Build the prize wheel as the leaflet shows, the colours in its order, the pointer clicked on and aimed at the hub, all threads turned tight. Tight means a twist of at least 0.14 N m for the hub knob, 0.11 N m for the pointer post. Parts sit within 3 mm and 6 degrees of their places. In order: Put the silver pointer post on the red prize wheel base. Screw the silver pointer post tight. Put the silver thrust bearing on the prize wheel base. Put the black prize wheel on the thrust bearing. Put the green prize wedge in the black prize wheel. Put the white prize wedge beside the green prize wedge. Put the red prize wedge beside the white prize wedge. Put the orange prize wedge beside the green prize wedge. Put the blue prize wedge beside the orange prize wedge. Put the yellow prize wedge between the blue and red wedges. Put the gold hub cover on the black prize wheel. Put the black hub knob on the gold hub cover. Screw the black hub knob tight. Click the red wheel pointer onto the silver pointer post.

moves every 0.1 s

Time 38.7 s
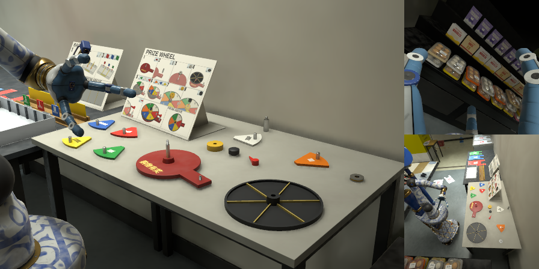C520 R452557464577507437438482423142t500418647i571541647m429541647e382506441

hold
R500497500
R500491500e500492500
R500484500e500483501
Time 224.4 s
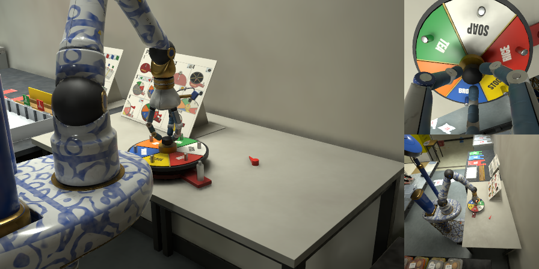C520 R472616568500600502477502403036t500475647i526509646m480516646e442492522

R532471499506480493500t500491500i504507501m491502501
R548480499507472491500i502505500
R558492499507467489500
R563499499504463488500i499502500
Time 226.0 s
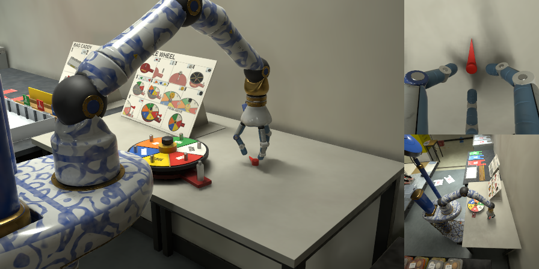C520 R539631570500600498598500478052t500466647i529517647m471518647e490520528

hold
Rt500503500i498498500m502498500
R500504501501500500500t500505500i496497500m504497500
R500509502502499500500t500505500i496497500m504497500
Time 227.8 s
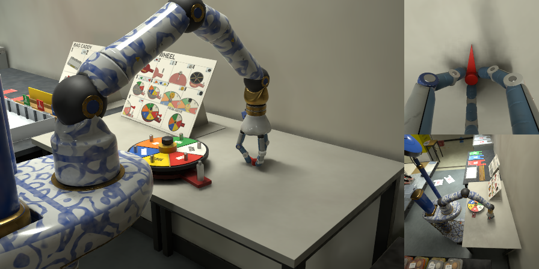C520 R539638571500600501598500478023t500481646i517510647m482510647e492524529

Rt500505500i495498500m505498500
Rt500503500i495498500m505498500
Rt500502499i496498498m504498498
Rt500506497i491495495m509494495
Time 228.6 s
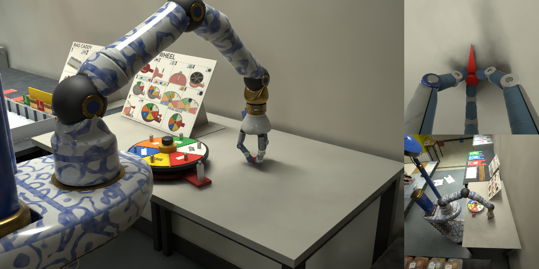C520 R539637571500600501598500479016t500485646i514508646m485508646e492523529

R497475497500498500500
R492461493500496501500m514493492
R482456486500493501500
R472461477500491501500
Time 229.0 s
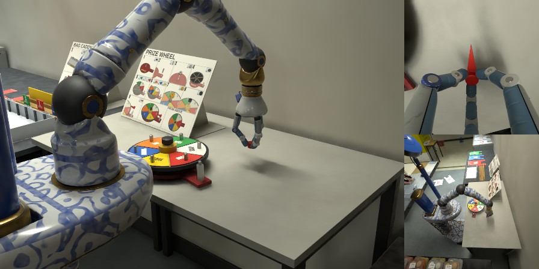C520 R535623568500600501599501485016t500485646i514508646m486508646e487512523

R463472470499490501500
R458483466499489501500
R455491464499489501500
R454497463499489501500
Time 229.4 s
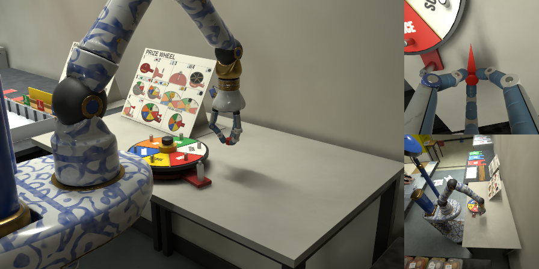C520 R516614552500600501600500503016t500485646i514508646m486508646e476496512

R454500463499490501500
R456502464499491501500
R465505471499493501500
R477508481
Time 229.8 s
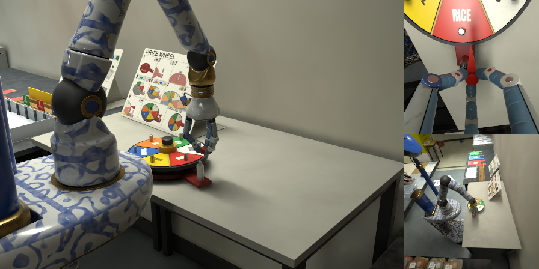C520 R501615539500600501599500514016t500485646i514508646m486508646e467488503

R488508491499498501500
hold
R499501499500500501500
hold
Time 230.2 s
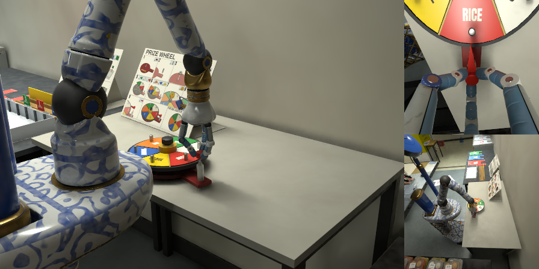C520 R498617536499600500599501515016t500485646i514508646m486508646e466488503

hold
R500501500500501500500
R499503499501503499500
R499505498502504498500
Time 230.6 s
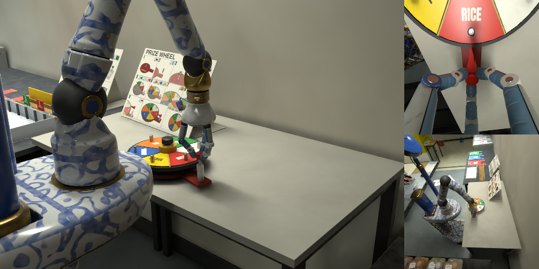C520 R497618536500600501599500512016t500485646i514508646m486508646e466488503

R499505499
R500505500
R500506500
R500506500
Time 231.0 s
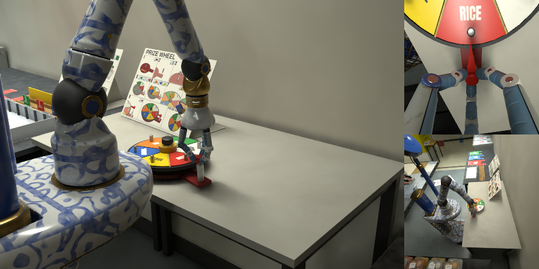C520 R497621536501600502599499511016t500485646i514508646m486508646e467489504

R500505500
R500506500
R500505499
R500503499i486491492m512493493
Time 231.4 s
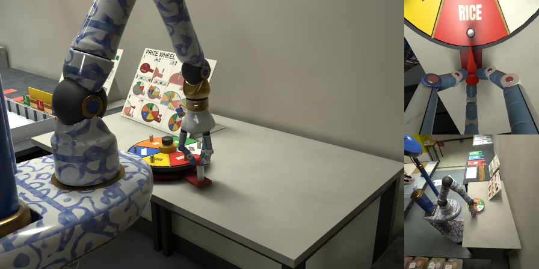C520 R497623536501600502599499511016t500485646i515508646m486508645e469490505

hold
hold
R500501500500501500500t500513493i482490490m514491492
R500501500500502500500t500519489i476486483m521487486
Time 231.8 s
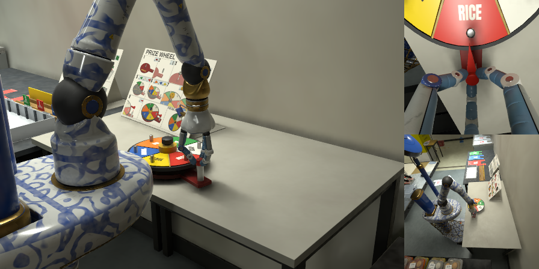C520 R497623536501600502599499510015t500485646i515507646m487508645e469490505

R500502500t500520489i475486483m522487486
R500504500i474485482m522486485
R500506499i475486483
R500508499
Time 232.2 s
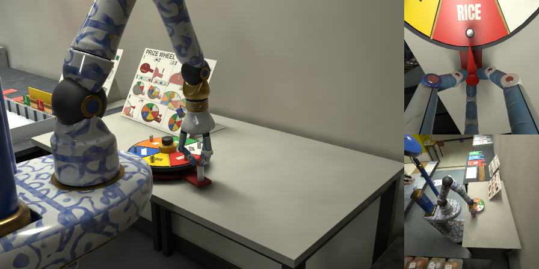C520 R497624536501600503600499509014t500486645i515508646m487507645e469490506

R500508500
Rt500518490m523487485
R500505499
R500502499
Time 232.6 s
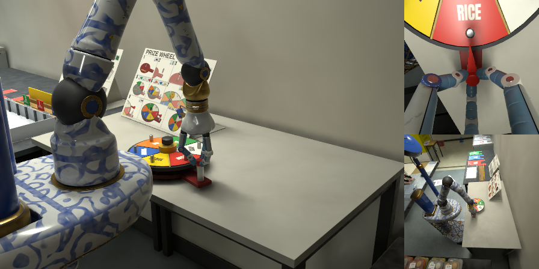C520 R497624536501600503600499509014t500486645i515508646m487507645e469490506

R500500500
R500499500
R500498499
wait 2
Rt500510495i486493493m512493493
R500498500t500501500i499500500m501500500
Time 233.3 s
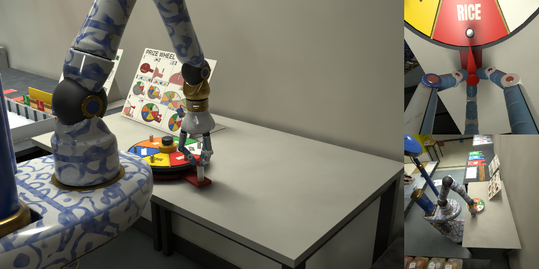C520 R497623536501600502600499509015t500485646i515508646m487508645e469490506

R500497500t500499500i501500500m499500500
R500495499t500499500i501501500m499500500
R500490499500501499500t500498499i501501499m499500499
R500482500501505499500t500498499i501501499m498501499
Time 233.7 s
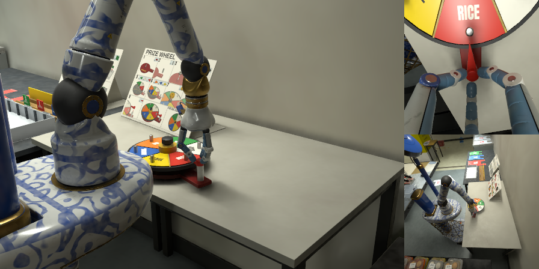C520 R497620536502600502600498508020t500483646i518509646m485508645e467489504

R499467500505518497500t500491500i506504500m492505501
R499454499509532495500t500485501i511507500m487508501
R499449498512540495500t500483501i513508500m485508501
R499451499514543496500
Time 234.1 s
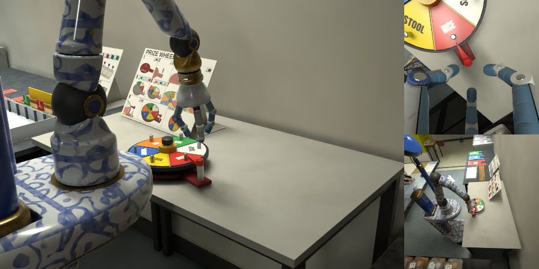C520 R497601536512598514591494460050t500466646i528516646m472516646e452481490

R499453500515542498500m494503500
R499456500515538499500
R500475499512527499500m499501500
R500495500507516500500
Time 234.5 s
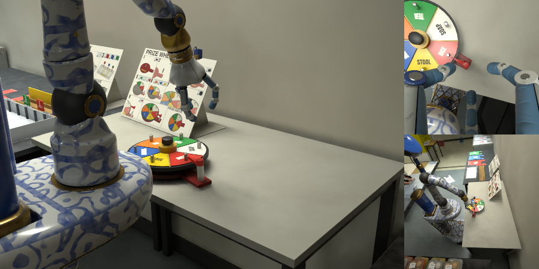C520 R497586536523594524562505422057t500463647i532518646m468518646e438479474

R500503501503508500500
hold
hold
R501500500
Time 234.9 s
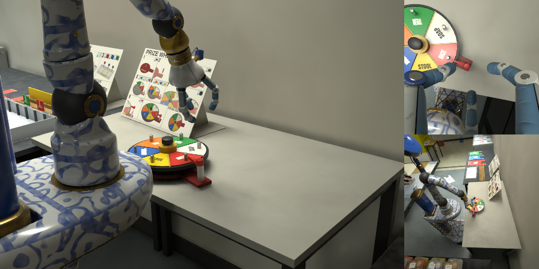C520 R497587536524594525558506419057t500463647i532518646m468518646e438479474

hold
hold
hold
hold
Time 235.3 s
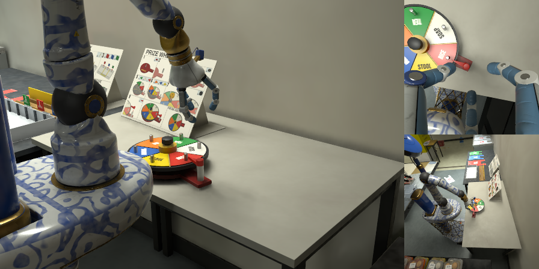C520 R497587536524594525558506419057t500463647i532518646m468518646e438479474

hold
hold
hold
hold
